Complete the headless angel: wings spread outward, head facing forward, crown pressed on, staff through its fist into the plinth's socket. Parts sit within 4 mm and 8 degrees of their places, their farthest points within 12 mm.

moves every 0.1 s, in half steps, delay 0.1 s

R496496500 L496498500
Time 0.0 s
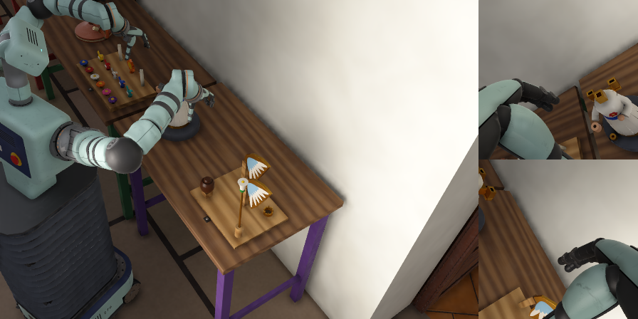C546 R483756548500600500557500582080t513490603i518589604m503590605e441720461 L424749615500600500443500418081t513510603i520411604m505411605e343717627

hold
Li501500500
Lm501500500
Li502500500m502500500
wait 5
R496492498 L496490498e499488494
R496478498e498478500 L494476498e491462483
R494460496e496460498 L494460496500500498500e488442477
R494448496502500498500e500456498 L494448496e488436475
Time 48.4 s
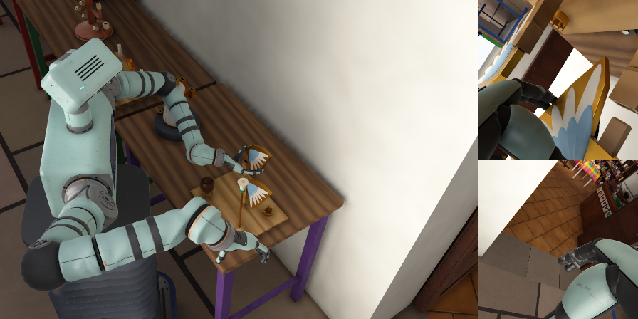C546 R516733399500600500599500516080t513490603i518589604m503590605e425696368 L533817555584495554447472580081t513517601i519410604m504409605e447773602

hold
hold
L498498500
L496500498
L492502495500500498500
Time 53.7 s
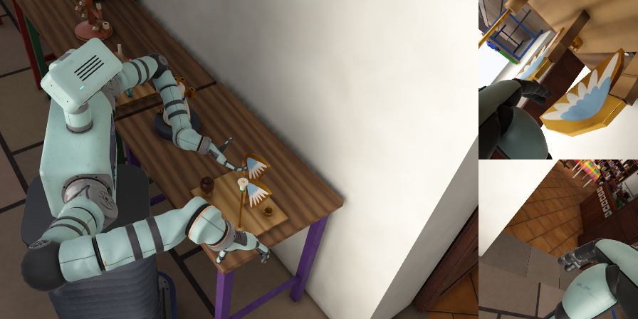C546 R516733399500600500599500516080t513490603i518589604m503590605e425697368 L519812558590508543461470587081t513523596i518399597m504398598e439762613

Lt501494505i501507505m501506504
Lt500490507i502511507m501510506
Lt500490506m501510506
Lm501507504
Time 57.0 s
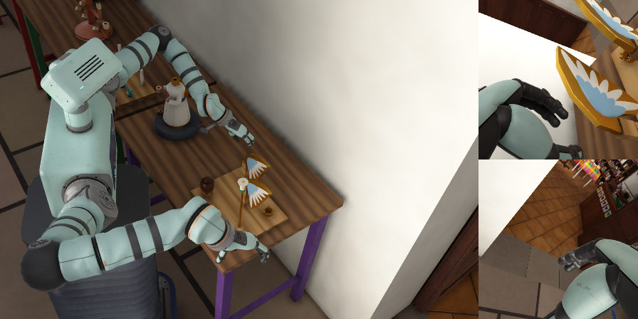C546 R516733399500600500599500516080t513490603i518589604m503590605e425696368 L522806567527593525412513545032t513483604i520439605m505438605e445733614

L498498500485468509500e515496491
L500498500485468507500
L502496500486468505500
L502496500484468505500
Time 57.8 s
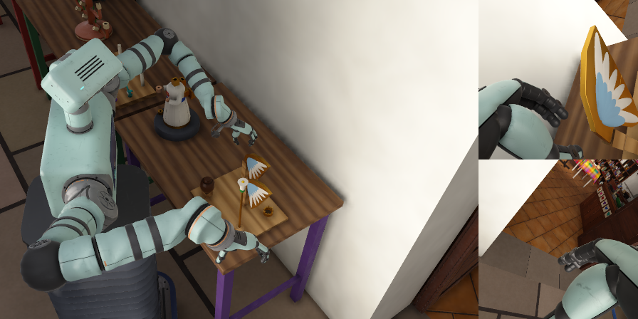C546 R516733399500600500599500516080t513490603i518589604m503590605e425697368 L523807566507599509400508495032t513483604i520439605m505438605e449735611

L504498502482468501500
L504500502482468501500
L504502502482468501500
L504502500482468499500
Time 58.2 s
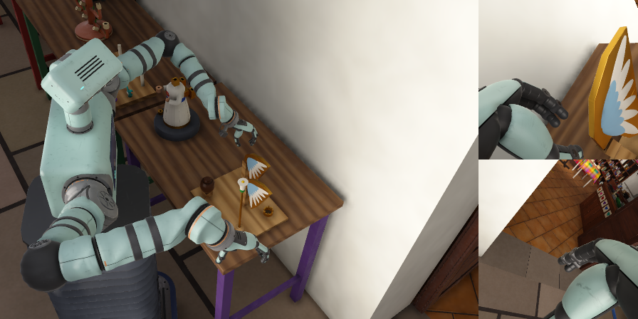C546 R516733399500600500599500516080t513490603i518589604m503590605e425697368 L524807566505600497405504469032t513483604i520439605m505438605e451736610

L506508499482470497500
L506514497486472495500e513514489
L507516493490478495500
L505516492494484496500
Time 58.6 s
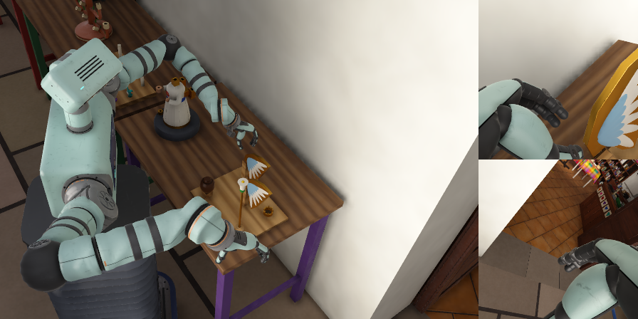C546 R516733399500600500599500516080t513490603i518589604m503590605e425696368 L526810565509599485415500448032t513483604i520439605m505438605e452739609

L500510494
hold
L498498502
L498498502
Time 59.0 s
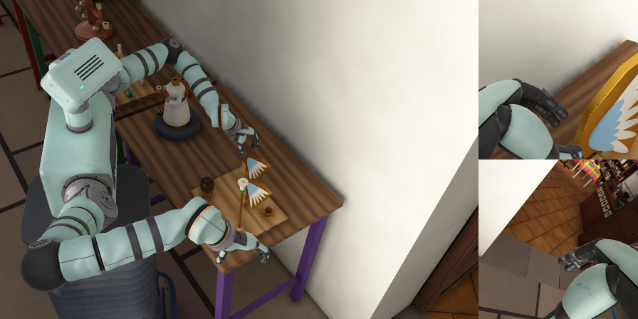C546 R516733399500600500599500516080t513490603i518589604m503590605e425696368 L527812564512598484419500442032t513483604i520439605m505438605e454741607

hold
hold
L500514498t500495500i500504500m500504500
L500530496
L500536494i500504500m500504500
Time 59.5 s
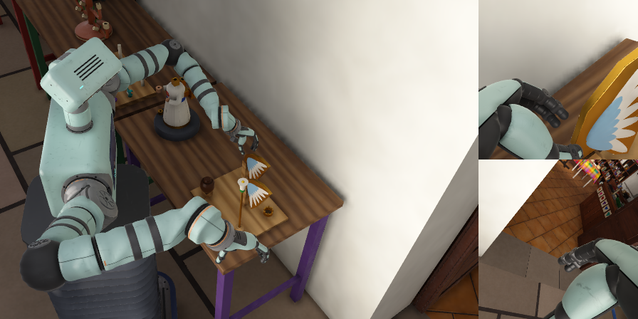C546 R516733399500600500599500516080t513490603i518589604m503590605e425696368 L527815563512598484418500442028t513481604i520440605m505440605e454742607

L502534496t500496500i500504500m500504500
L500524496i500504500m500504500
L498512500t500497500i500504500m500504500
L498504500t500497500i500504500m500504500
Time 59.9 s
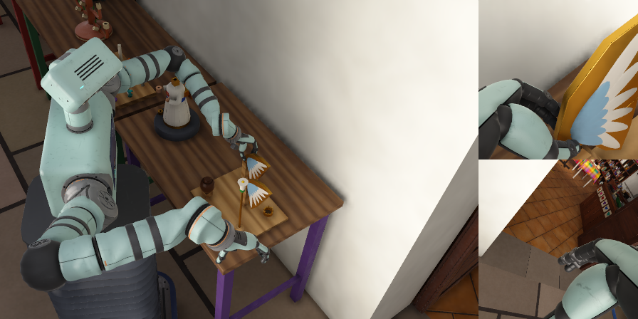C546 R516733399500600500599500516080t513490603i518589604m503590605e425696368 L528821562512598484418500442019t513476604i520445605m505445605e456748605

Lt500497500i500504500m500504500
Lt500497500i500505500m500504500
Lt500496500i500505500m500504500
Lt500496500i500505500m500504500
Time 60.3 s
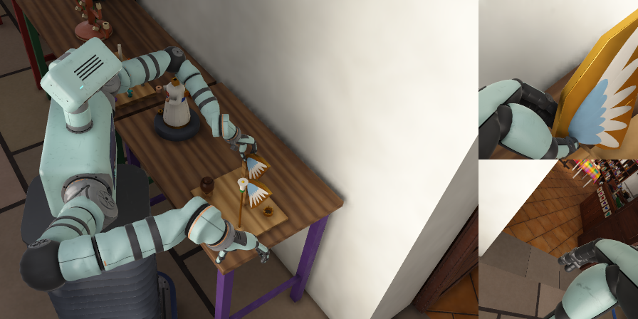C546 R516733399500600500599500516080t513490603i518589604m503590605e424696368 L528822562512598484418500442011t513473604i520450605m505450605e456748605

Lt500496500i500501500m500505500
Lt500499500i500501500m500501500
Lt502482493i498510496m499508496
Lt505465480i496519491m499516490
Lt507457469i495524486m498522485
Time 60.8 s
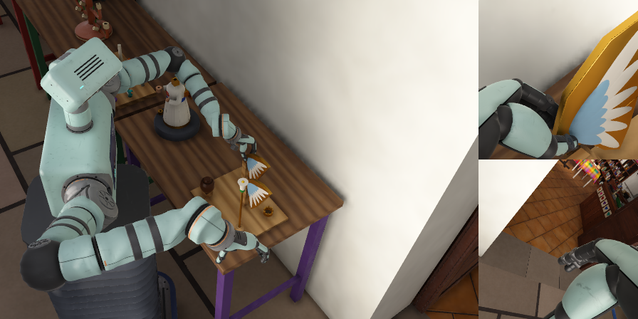C546 R516733399500600500599500516080t513490603i518589604m503590605e425696368 L528822562512598484418500442006t513471604i520452606m505452605e456748605

Lt507459470
Lt507459470i495525486m499522485
hold
hold
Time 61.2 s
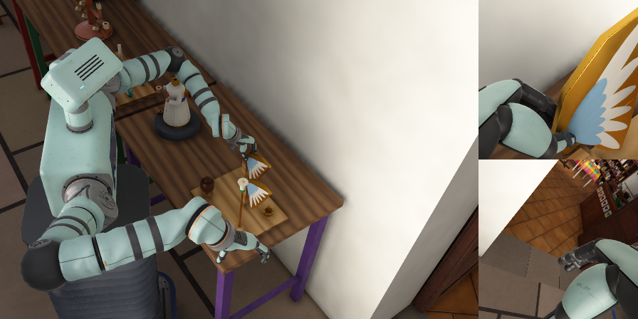C546 R516733399500600500599500516080t513490603i518589604m503590605e424696368 L528822562512598484418501442003t513468604i519453605m505453605e456748605

L498484500
L498472500
L496464500
L496458502e502468504
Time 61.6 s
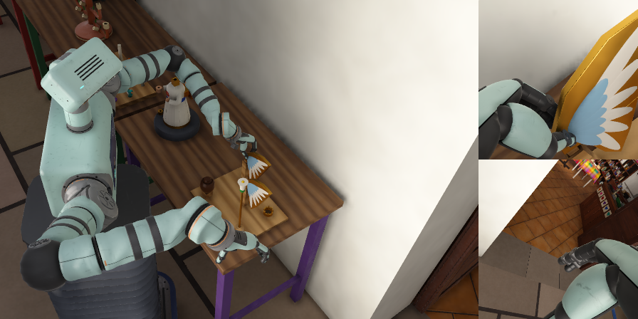C546 R516733399500600500599500516080t513490603i518589604m503590605e424696368 L528819562512598484418501442003t513468604i520453605m506453605e456747605

L496454502e500470504
L494454501e493476507
L475458508492504499500e472472524
L453468512482510497500
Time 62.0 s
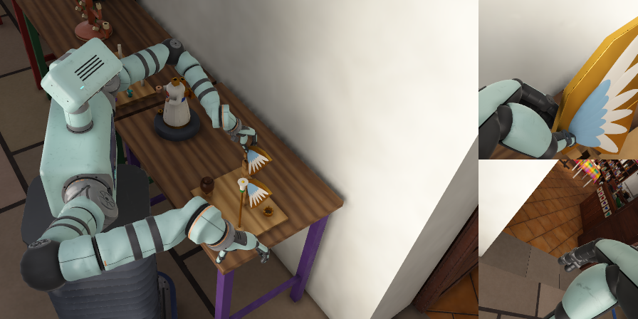C546 R516733399500600500599500516080t513490603i518589604m503590605e424696368 L527810562512598484418501442003t513468604i520453605m506453605e455741607

L436482517476516494500
L428498522475522490500
L432504524479526488500
L440502525485528487500
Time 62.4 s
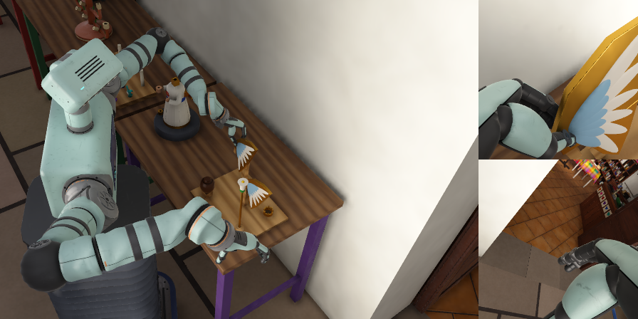C546 R516733399500600500599500516080t513490603i518589604m503590605e424697368 L515807565514594468412497452003t513468604i520453605m506453605e439737617

L454500520491528489500
L469498515495524492500
L479498512497518492500
L483496511499514494500
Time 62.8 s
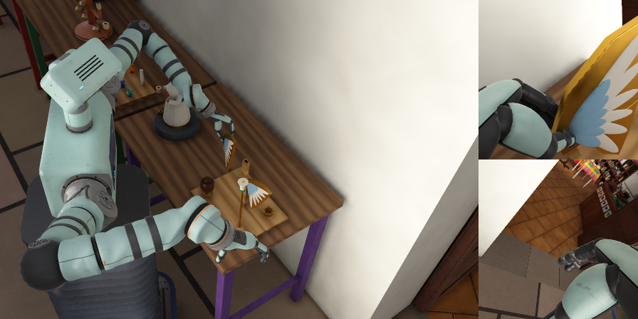C546 R516733399500600500599500516080t513490603i518589604m503590605e425697368 L505807569514590458404501471003t513468604i520453605m506453605e425735622

L490496505
L494496501
L496498500498500500500
hold
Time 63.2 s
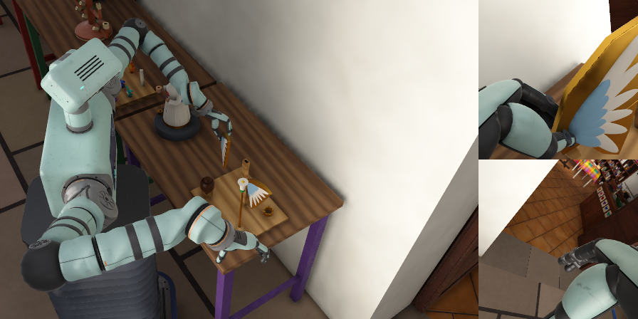C546 R516733399500600500599500516080t513490603i518589604m503590605e425697368 L503807571514589457403504477003t513468604i520453605m506453605e422734622

L498496500
hold
L492496503500506496500
L485494509500512494500
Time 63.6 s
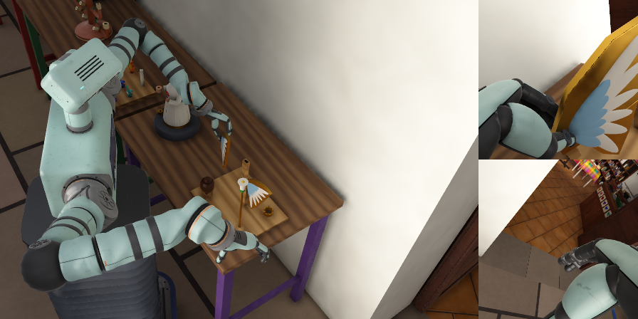C546 R516733399500600500599500516080t513490603i518589604m503590605e425697368 L503807571514589456403504477003t513468604i520453605m506453605e422734622

L481492512500516494500
L481492514501520492500
L476492518501526488500
L474490520503532486500
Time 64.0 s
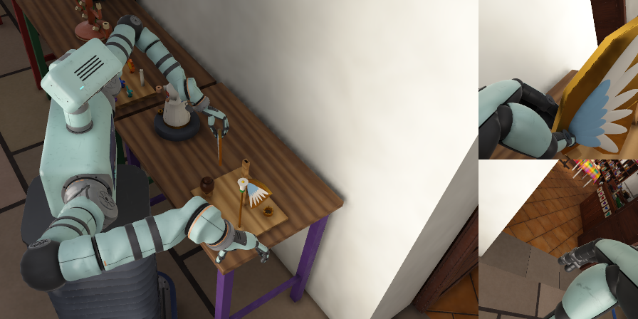C546 R516733399500600500599500516080t513490603i518589604m503590605e425697368 L499806574513588455401510491003t513468604i520453605m506453605e418731623

L472488522505534486500
L474486522505534488500
L474486522505534488500
L474484522505534488500
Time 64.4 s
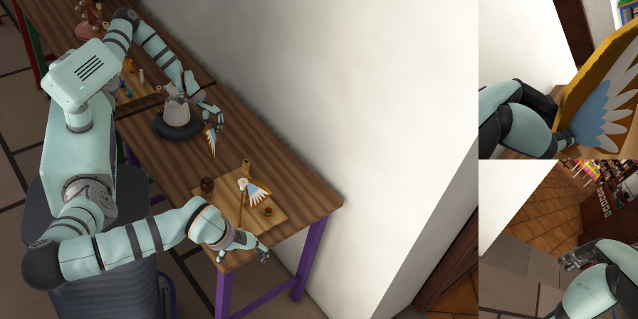C546 R516733399500600500599500516080t513490603i518589604m503590605e425697368 L494804579510589455404520517003t513468604i520453605m506453605e415724622

L474484522507534489500
L472484522507534489500
L474482524507534491500
L474482524507534491500
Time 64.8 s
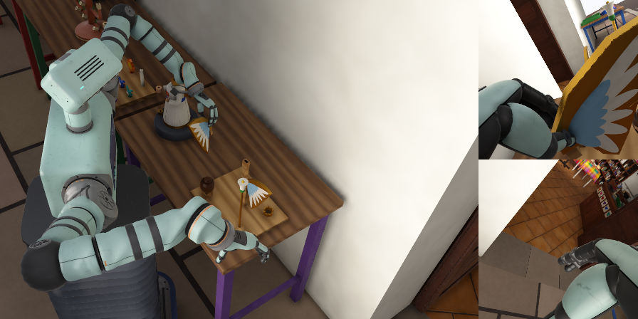C546 R516733399500600500599500516080t513490603i518589604m503590605e425697368 L488801584507590458413527542003t513468604i520453605m506453605e413721622

L474480524509534491500
L472478524509534493500
L470476524509534493500
L470474526508536495500
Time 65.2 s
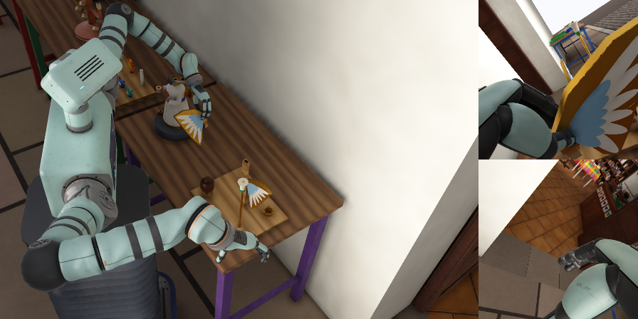C546 R516733399500600500599500516080t513490603i518589604m503590605e425697368 L482797590503593462430529565003t513468604i520453605m506453605e410719622

L468470527508536497500
L466468527508536497500
L463468529508536499500
L461468531508534501500
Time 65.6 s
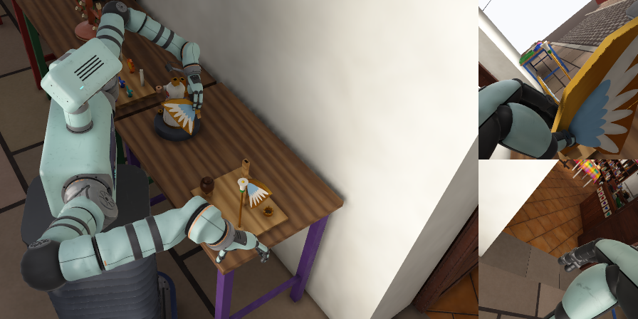C546 R516733399500600500599500516080t513490603i518589604m503590605e425697368 L475792596496595469451526583003t513468604i520453605m506453605e407718621

L457464533508534503500
L457462533508536505500
L457462537508536505500
L455462538509536507500
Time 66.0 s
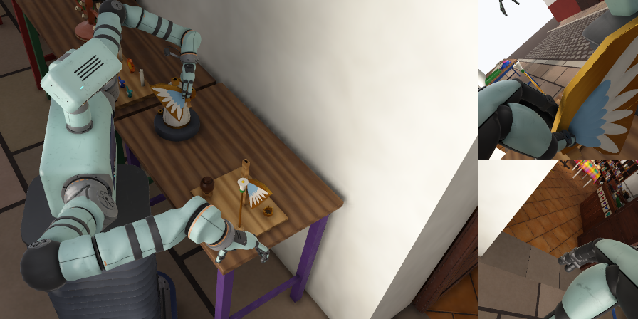C546 R516733399500600500599500516080t513490603i518589604m503590605e425697368 L465785604487596477474519595003t513468604i520453605m506453605e405717621

L455462540509536509500
L454464544509536509500
L456466549509536507500
L459470553511534507500
